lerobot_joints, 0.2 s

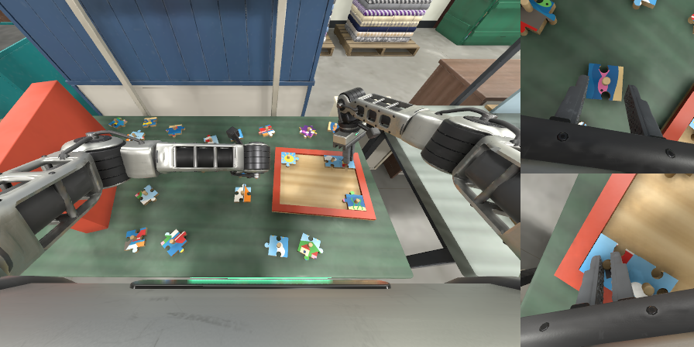R joints 66 26 -85 44 -109 95 161, 499 -320 34, -33 -26 -91, -62 78 0, 10. L joints 60 17 -94 98 -154 94 109, 456 58 62, 53 24 -82, 40 -92 0, 44. Torso joints 474. Base. Head 0 57. Camera 110 0 534, 55 0 -84, 0 -100 0
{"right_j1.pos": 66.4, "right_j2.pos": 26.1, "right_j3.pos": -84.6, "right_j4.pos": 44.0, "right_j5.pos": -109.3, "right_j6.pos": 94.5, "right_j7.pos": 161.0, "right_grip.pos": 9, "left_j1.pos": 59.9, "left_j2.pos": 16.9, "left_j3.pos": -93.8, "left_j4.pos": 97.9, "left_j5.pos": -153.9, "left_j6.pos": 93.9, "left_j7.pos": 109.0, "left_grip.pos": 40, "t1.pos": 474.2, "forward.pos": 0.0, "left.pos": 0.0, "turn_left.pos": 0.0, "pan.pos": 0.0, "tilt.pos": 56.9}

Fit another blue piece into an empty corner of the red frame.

{"right_j1.pos": 66.5, "right_j2.pos": 26.2, "right_j3.pos": -84.6, "right_j4.pos": 44.0, "right_j5.pos": -109.2, "right_j6.pos": 94.6, "right_j7.pos": 161.0, "right_grip.pos": 0, "left_j1.pos": 60.9, "left_j2.pos": 16.6, "left_j3.pos": -95.5, "left_j4.pos": 96.7, "left_j5.pos": -153.1, "left_j6.pos": 92.4, "left_j7.pos": 109.8, "left_grip.pos": 30, "t1.pos": 472.8, "forward.pos": 0.1, "left.pos": 0.0, "turn_left.pos": 0.0, "pan.pos": 0.1, "tilt.pos": 56.9}
